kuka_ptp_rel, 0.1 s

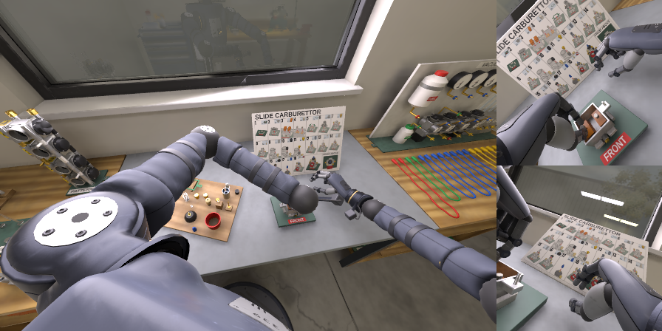R joints 65 22 -106 56 29 33 60, 625 24 47, 12 68 -72, 49 59 64, 23, tips 15 28 124, 23 65 125, 6 66 125, -10 41 66, -22 39 59. L joints 71 25 -100 112 36 -99 121, 472 78 67, 0 -1 -100, -87 -49 1, 0, tips 16 -37 124, 16 -58 125, 6 -44 68, -10 -41 61, -22 -40 55. Torso joints 722. Base. Head 32 48. Camera 117 42 632, 56 36 -74, 54 -84 0

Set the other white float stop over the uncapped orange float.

R: GRIP(22.8)
L: PTP_REL {A1 -0.13, A2 0.26, A3 0.01, A4 0.22, A5 -0.37, A6 0.33, A7 0.23}
